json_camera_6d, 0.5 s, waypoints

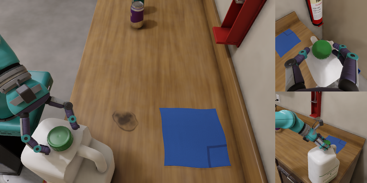R -159 91 424, 54 81 23, -68 58 -45, 56, tips 0 -36 122, 10 35 123, -10 35 123. Camera 1596, 4 -57 -82
{"arm": {"position": [-0.159, 0.091, 0.424], "rotation": [0.495, -0.084, -0.865, -0.684, 0.576, -0.447], "gripper": 0.056, "thumb": [0.000, -0.036, 0.122], "index": [0.010, 0.035, 0.123], "middle": [-0.010, 0.035, 0.123]}}

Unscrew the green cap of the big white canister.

{"arm": {"position": [-0.158, 0.091, 0.424], "rotation": [0.191, 0.000, -0.982, -0.964, 0.187, -0.187], "gripper": 0.050, "thumb": [0.000, -0.034, 0.123], "index": [0.010, 0.032, 0.123], "middle": [-0.010, 0.031, 0.123]}}
